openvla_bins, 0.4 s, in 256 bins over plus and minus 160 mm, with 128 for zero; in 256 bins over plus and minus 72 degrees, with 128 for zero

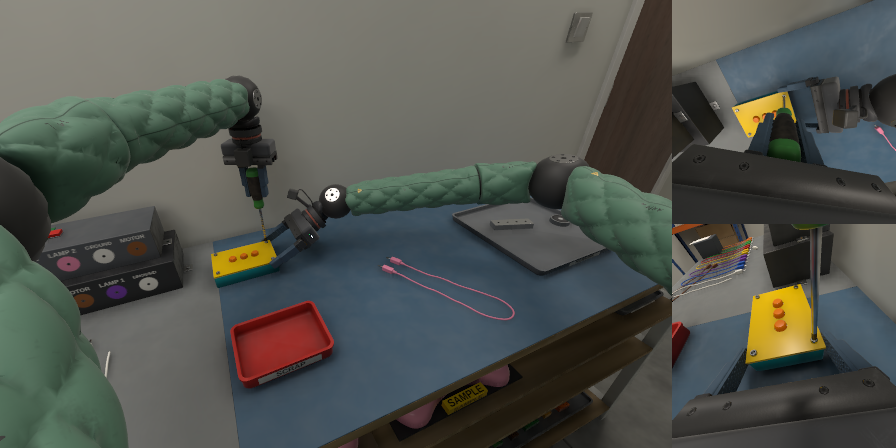R -166 68 791, -79 61 -4, -38 -45 80, 100. L -190 -79 747, 4 86 51, 99 3 -14, 29. Base. Camera 487, -4 -86 -51

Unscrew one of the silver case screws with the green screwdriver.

128 128 128 128 128 128 203 127 128 127 125 56 86 24 128 128 128
